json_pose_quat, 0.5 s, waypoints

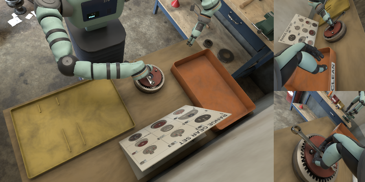R 460 99 61, -10 -1 -99, -18 98 1, 3, tips 15 28 90, 15 48 92, 6 38 52. L 431 387 168, 1 0 -100, -64 77 0, 20, tips 12 -23 104, 20 -55 106, 6 -56 105. Base. Camera 828 -257 890, -32 29 -90, 47 88 12
{"right": {"position": [0.460, 0.099, 0.061], "rotation": [0.052, 0.091, -0.994, 0.002], "gripper": 0.003, "thumb": [0.015, 0.028, 0.090], "index": [0.015, 0.048, 0.092], "middle": [0.006, 0.038, 0.052]}, "left": {"position": [0.431, 0.387, 0.168], "rotation": [0.004, -0.341, 0.940, 0.001], "gripper": 0.020, "thumb": [0.012, -0.023, 0.104], "index": [0.020, -0.055, 0.106], "middle": [0.006, -0.056, 0.105]}, "base": [0.000, 0.000, 0.000]}

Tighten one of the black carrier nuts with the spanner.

{"right": {"position": [0.459, 0.119, 0.062], "rotation": [0.052, -0.049, -0.997, -0.008], "gripper": 0.000, "thumb": [0.016, 0.035, 0.087], "index": [0.016, 0.041, 0.088], "middle": [0.006, 0.038, 0.053]}, "left": {"thumb": [0.013, -0.024, 0.104], "index": [0.020, -0.056, 0.106]}}
